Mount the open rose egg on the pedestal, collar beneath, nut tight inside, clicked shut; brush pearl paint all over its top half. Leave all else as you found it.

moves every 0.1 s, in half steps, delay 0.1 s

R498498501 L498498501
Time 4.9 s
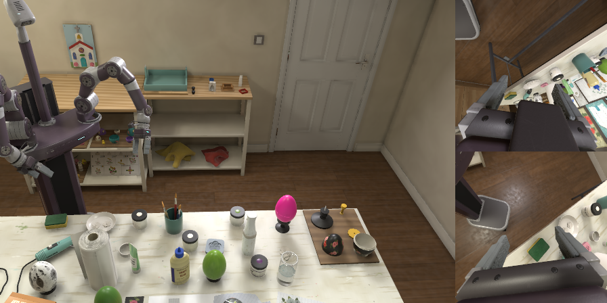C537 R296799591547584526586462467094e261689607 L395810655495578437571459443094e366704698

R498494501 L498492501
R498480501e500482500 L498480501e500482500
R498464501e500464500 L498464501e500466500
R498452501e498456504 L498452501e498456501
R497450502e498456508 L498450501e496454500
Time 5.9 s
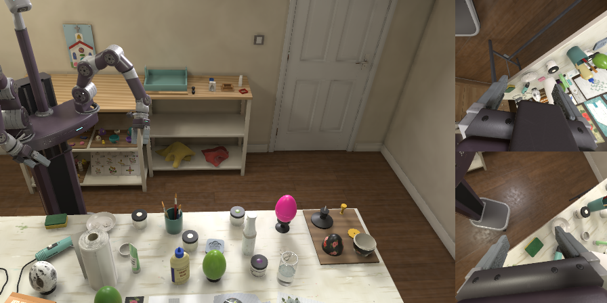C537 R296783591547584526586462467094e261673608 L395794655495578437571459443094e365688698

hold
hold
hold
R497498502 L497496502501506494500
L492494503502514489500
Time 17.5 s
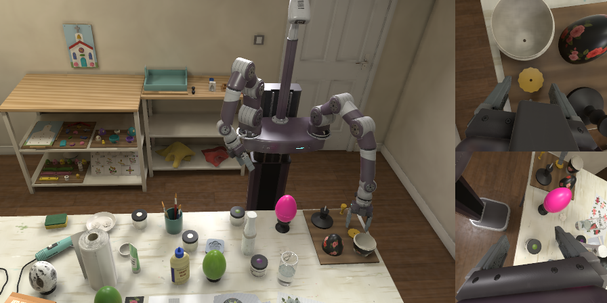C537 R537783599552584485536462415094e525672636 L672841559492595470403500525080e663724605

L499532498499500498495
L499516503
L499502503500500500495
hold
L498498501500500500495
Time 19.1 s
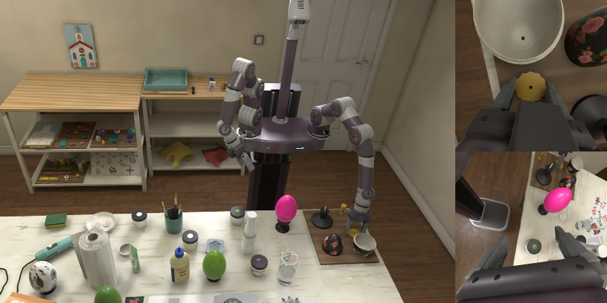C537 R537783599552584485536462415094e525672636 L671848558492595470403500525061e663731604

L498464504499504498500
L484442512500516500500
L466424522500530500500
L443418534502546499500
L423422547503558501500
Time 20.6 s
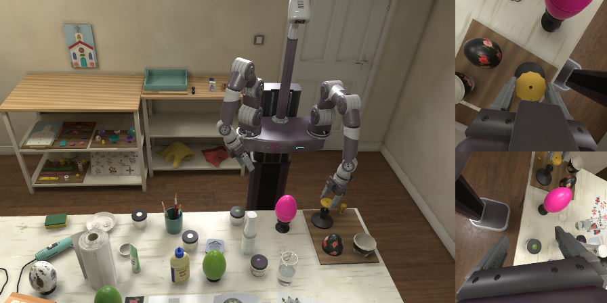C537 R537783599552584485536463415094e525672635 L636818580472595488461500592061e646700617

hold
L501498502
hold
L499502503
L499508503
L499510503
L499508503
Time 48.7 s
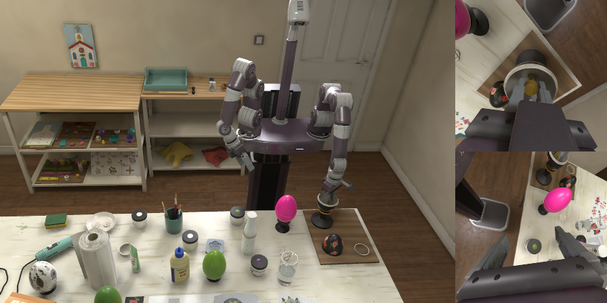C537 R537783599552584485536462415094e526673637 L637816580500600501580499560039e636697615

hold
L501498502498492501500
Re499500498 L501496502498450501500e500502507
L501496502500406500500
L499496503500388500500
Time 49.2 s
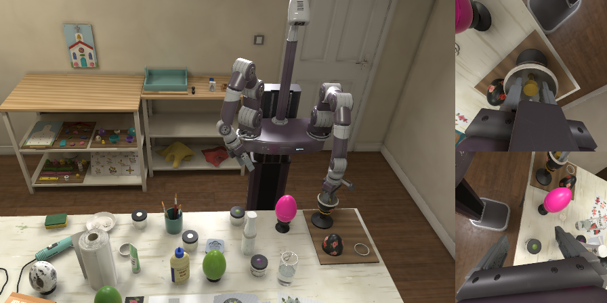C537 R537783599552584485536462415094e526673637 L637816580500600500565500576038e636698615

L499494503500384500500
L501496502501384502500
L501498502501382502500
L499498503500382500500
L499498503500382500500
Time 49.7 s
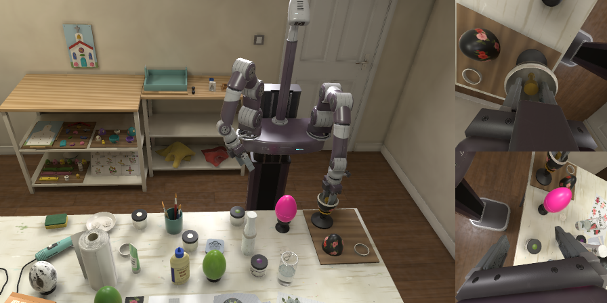C537 R537783599552584485536462415094e526673637 L637815580500600500460500592038e636697615

L501500502498384501500
L501500502499382503500
L501498502501384502500
L501498502501384502500
L499500503500384500500
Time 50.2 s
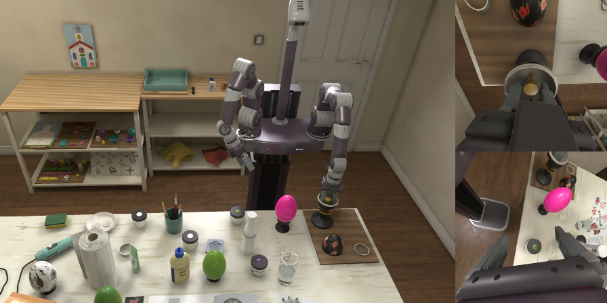C537 R537783599552584485536462415094e526673637 L637815580500600500400500504038e636697615

L499500503500384500500
L499498503498384501500
L502498503499384503500
Re499500498 L502498503499384503500e502504506
L501498502500382500500
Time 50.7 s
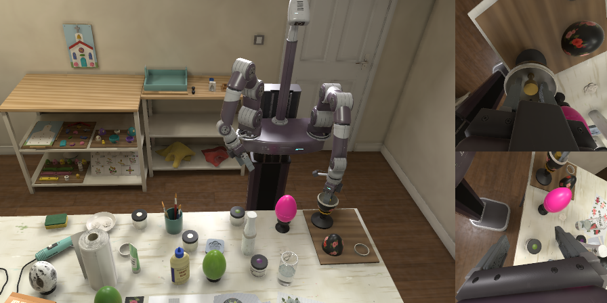C537 R537783599552584485536462415094e526673637 L637815580500600500453500412038e636697615

L500498500500384500500
L499500503501384502500
L499498503498382501500
L501498502498384501500
L501498502500384500500
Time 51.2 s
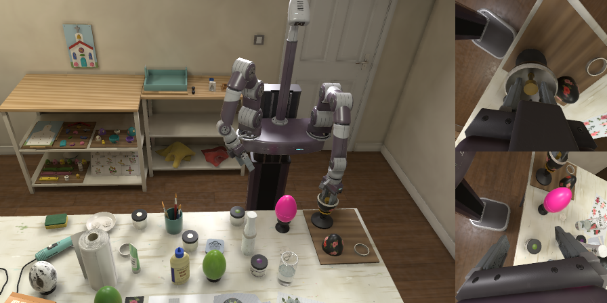C537 R537783599552584485536462415094e526673637 L637815580500600500559500419038e636697616

L501498502500392500462
L501498502498434501500
L501500502500476500500
hold
L501500502498510501500
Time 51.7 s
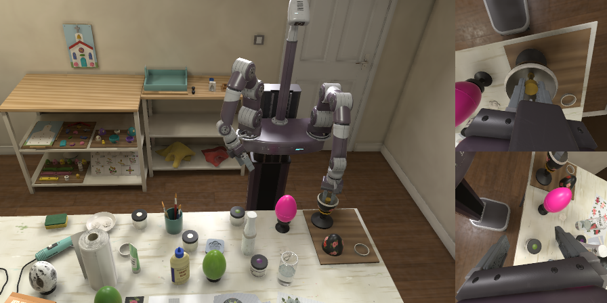C537 R537783599552584485536462415094e526673637 L637815580500600500596500471026e636697615

L501500502500552500500
L501502502500594500500
L501502502500612500500
L501502502499618498500
L501504502499618498500
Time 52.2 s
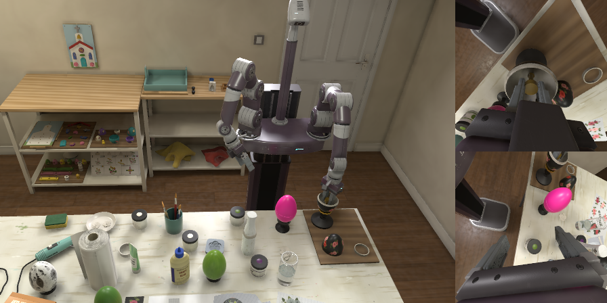C537 R537783599552584485536462415094e526673637 L637815580500600500553500415026e636697615

L501504502499616498500
L501504502499618498500
L501504502499618498500
L501504502499616498500
L501504502499618498500
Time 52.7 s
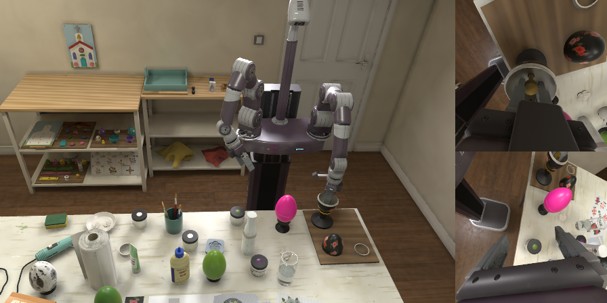C537 R537783599552584485536462415094e526673637 L637815580499600501447500415026e636697615

L501504502499620498500
L501506502497616499500
Re499500498 L501506502497618499500e499506506
L501506502497620499500
L501506502497618499500
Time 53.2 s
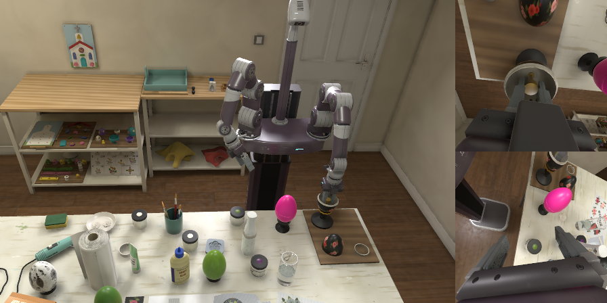C537 R537783599552584485536462415094e526673637 L637816580500600501401500512026e636698615

L501506502497616499500
L501506502497618499500
L501506502497618499500
L501506502497618499500
L501506502497618499500
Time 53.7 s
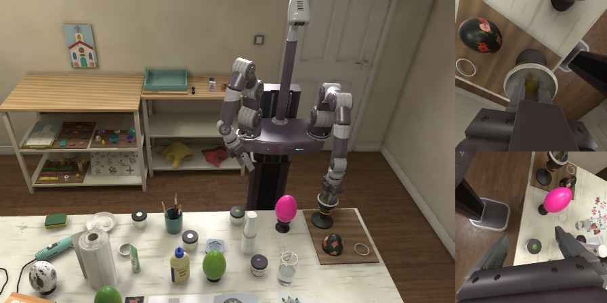C537 R537783599552584485536462415094e526673637 L637816580500600501467499594026e636698615

L501506502497618499500
L501506502497618499500
L501506502497618499500
L499506503497610499500
L499506503497568499500
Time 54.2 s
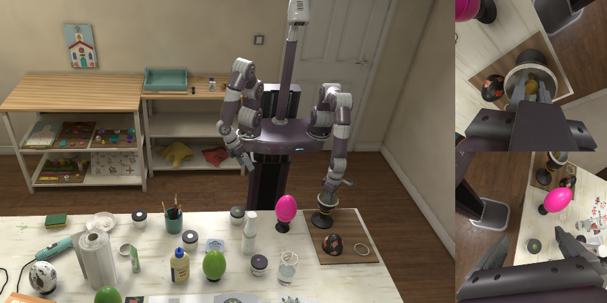C537 R537783599552584485536462415094e526673637 L637816580500600501570499571026e636698615

L501506502498524501500
hold
hold
L499506503498500501512
hold
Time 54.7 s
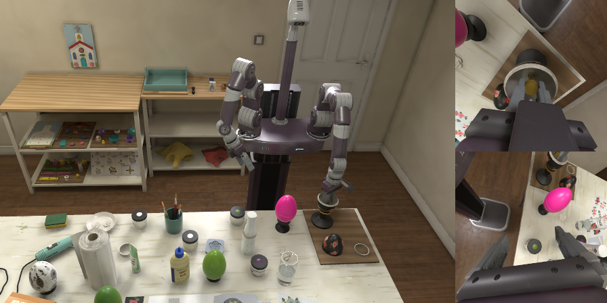C537 R537783599552584485536462415094e526673637 L637816580500600501583500556028e636698615

L501502502
hold
L501498502500490500500
L499496503500450500500
L499496503500406500500
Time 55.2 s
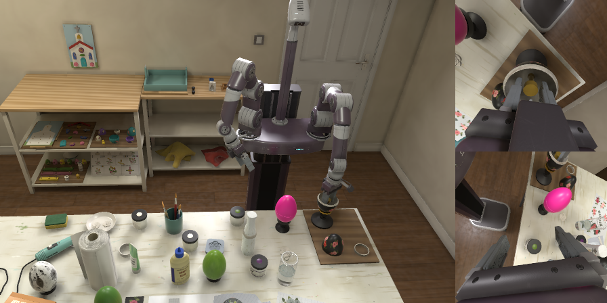C537 R537782599552584485536462415094e526673637 L637816580500600500578500563038e636698615

L501496502500388500500
L501496502500384500500
L501496502498384501500
L501498502498384501500
L499498503501382502500
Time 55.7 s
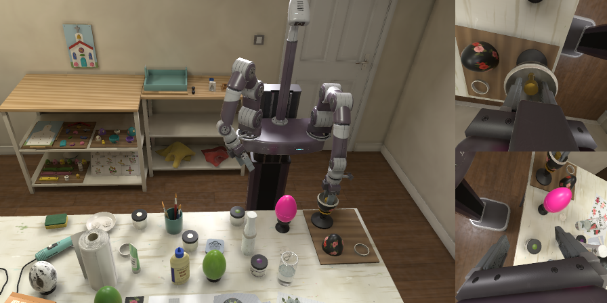C537 R537783599552584485536462415094e526673637 L637816580500600500482500598038e636697615

L499498503501384502500
L501500502500384500500
L501500502500384500500
L501498502499384503500
L499498503499382503500
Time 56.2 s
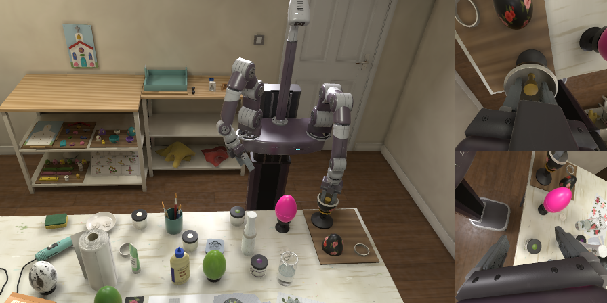C537 R537783599552584485536462415094e526673637 L637816580500600500403500526038e636697615

L499498503500384500500
L501498502500386500500
L501498502499384503500
L501500502499382503500
L501500502500382500500
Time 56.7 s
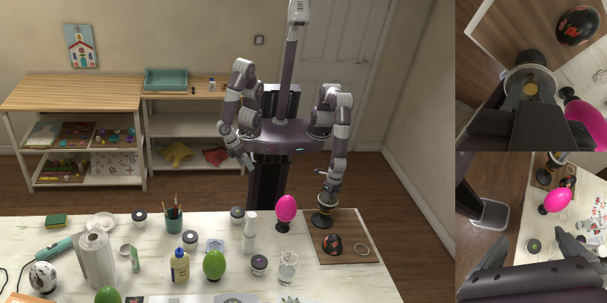C537 R537783599552584485536462415094e526673637 L637816580500600500434500425038e636697615

L499498503500384500500
L499498503499382503500
L501498502498384501500
L501498502500386500500
L499500503501382502500
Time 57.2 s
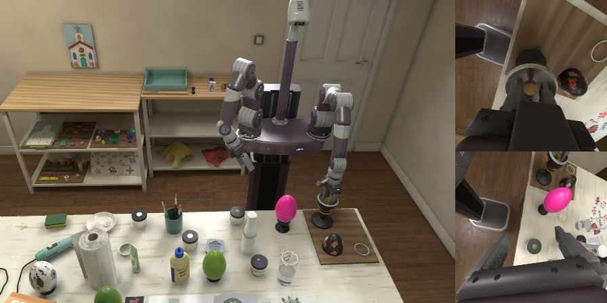C537 R537783599552584485536462415094e526673637 L637816580500600500539500408038e636697614

L501500502500384500500
L501498502500392500462
L499498503498434501500
L501498502498476501500
hold
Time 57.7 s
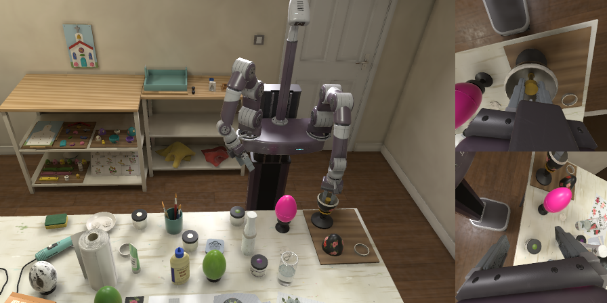C537 R537783599552584485536462415094e526673637 L637816580500600500595500470026e636697614

L499498503500510500500
L499500503500552500500
L501500502500594500500
L501502502499612498500
L501502502499618498500
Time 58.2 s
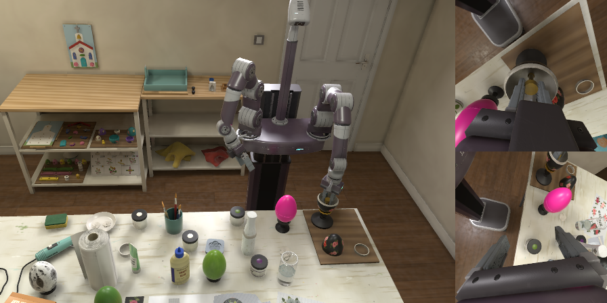C537 R537783599552584485536462415094e526673637 L637816580500600500571500429026e636697614

L501502502499618498500
L501504502499618498500
L501504502499616498500
L501504502499616498500
L501504502499618498500
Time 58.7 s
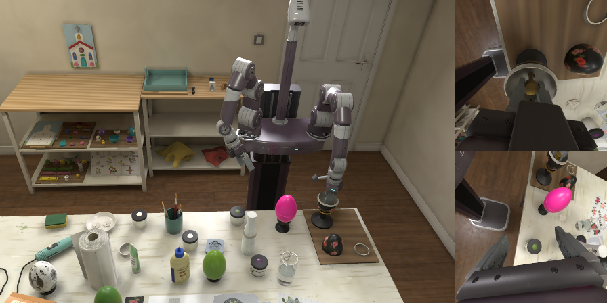C537 R537783599552584485536462415094e526673637 L636816580499600501467501406026e636697614

L501504502497618499500
L501504502497618499500
L501504502497616499500
L500504500497618499500
L500504500499616498500
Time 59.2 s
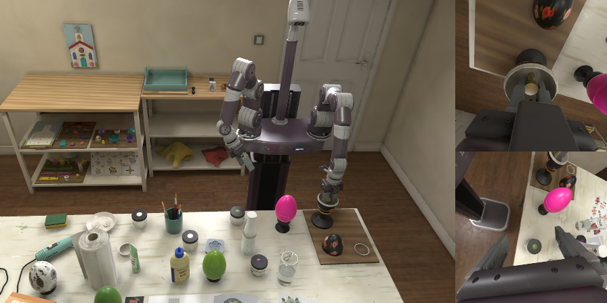C537 R537783599552584485536462415094e526673637 L637816580500600501401500489026e636697614

L500504500499618498500
L500504500497616499500
L500504500497616499500
L500504500497618499500
L500504500497618499500
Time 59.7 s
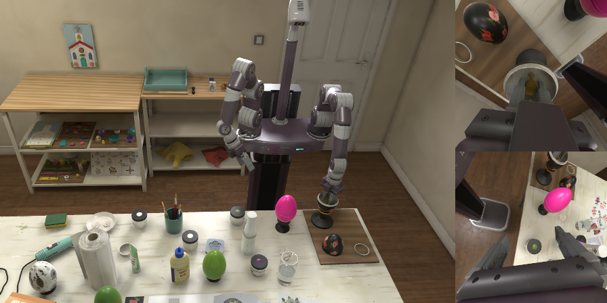C537 R537783599552584485536462415094e526673637 L637816580500600501447499585026e636697613

L500504500497616499500
L498504501497616499500
L498504501497616499500
L498504501497618499500
L499504503497610499512
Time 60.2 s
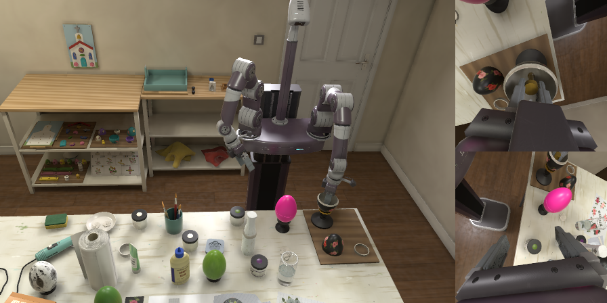C537 R537783599552584485536462415094e526673637 L637816580500600501553499585026e636697613

L499504503497566499500
L500502500498522501500
hold
L502498503498492501500
L500498504498450501500
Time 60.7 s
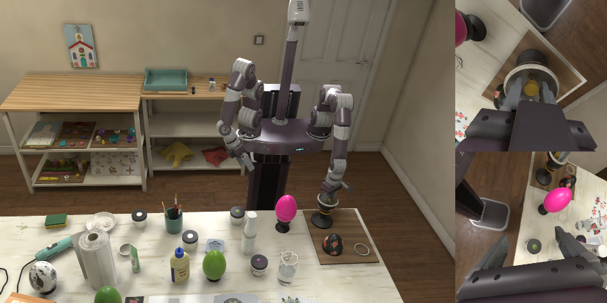C537 R537783599552584485536462415094e526673637 L637817580500600500583500556038e636697613

L499496503500404500500
L501494502500386500500
L501496502500384500500
L501498502500384500500
L501498502500384500500
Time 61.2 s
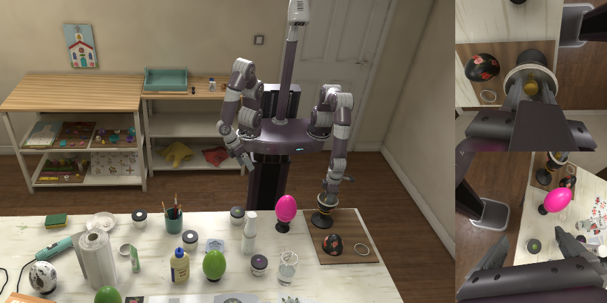C537 R537783599552584485536462415094e526673637 L637816580500600500504500600038e636697613

L499498503501382502500
L499498503499382503500
L501500502498384501500
L501500502500382500500
L499498503501382502500
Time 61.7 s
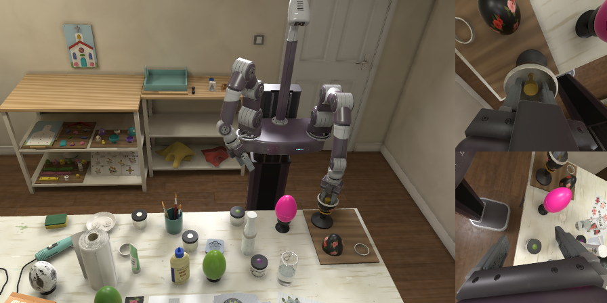C537 R537783599552584485536462415094e526673637 L637816580500600500412500547038e636697613

L499498503501384502500
L501498502501384502500
L501498502498384501500
L502500503498382501500
L500500504501382502500
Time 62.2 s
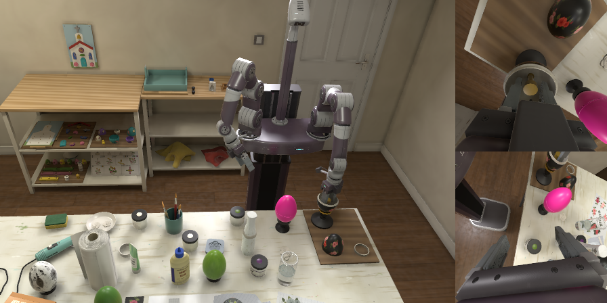C537 R537783599552584485536462415094e526673637 L637816580500600500419500441038e636696613

L499498503501384502500
L501498502500384500500
L501498502500384500500
L499498503498384501500
L499498503498382501500
